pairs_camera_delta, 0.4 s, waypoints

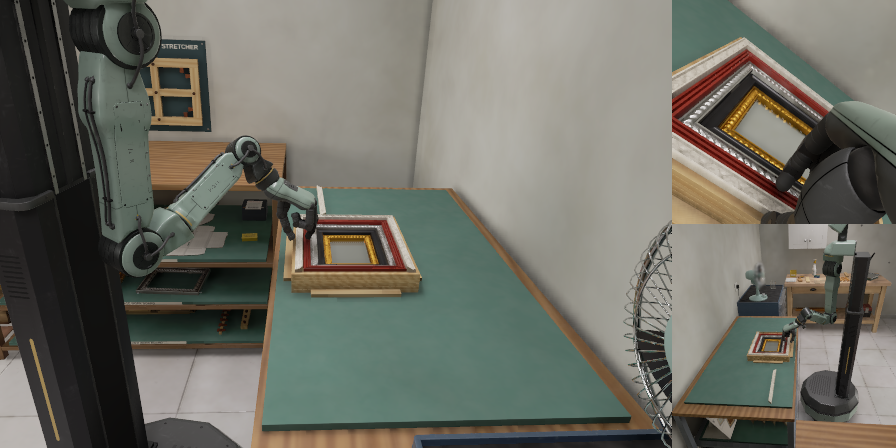R -95 26 1251, 3 91 40, 100 -3 1, 12, tips 20 34 148, 21 78 150, 8 52 84, -13 49 76. Base. Camera 614, 4 -92 -40

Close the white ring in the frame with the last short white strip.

position x=+1 y=-11 z=-4 grip=+1 thumb thumb_x=+0 thumb_y=+0 thumb_z=+0 index index_x=+0 index_y=+0 index_z=+0 middle middle_x=+0 middle_y=+0 middle_z=+4 ring ring_x=+0 ring_y=-1 ring_z=+3 | base forward=+0 left=+0 turn_left=+0.0
